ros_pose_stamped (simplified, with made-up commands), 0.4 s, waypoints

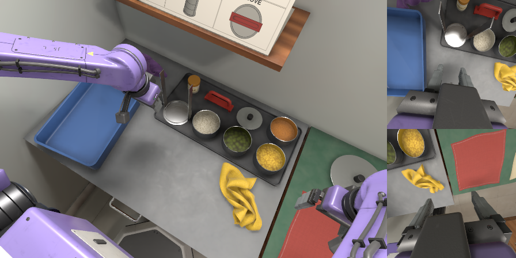R 438 -313 257, 0 0 -100, 0 -100 0, 94. L 472 208 228, 25 1 -97, 7 -100 1, 40. Base. Camera 219 -79 798, 40 22 -89, 55 -84 4
right_pose: {position: {x: 0.4377, y: -0.3129, z: 0.2569}, orientation: {x: -1.000, y: 0.000, z: 0.000, w: 0.001}}
right_gripper: {position: 0.0940}
left_pose: {position: {x: 0.4716, y: 0.2082, z: 0.2283}, orientation: {x: -0.992, y: -0.035, z: -0.124, w: 0.002}}
left_gripper: {position: 0.0403}
base: {forward: 0.0000, left: 0.0000, turn_left: 0.000}

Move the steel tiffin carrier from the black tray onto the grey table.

right_pose: {position: {x: 0.4377, y: -0.3128, z: 0.2566}, orientation: {x: -1.000, y: 0.000, z: 0.000, w: 0.000}}
left_pose: {position: {x: 0.5219, y: 0.2528, z: 0.2030}, orientation: {x: -0.976, y: -0.026, z: -0.214, w: 0.005}}
base: {forward: 0.0002, left: 0.0000, turn_left: -0.001}
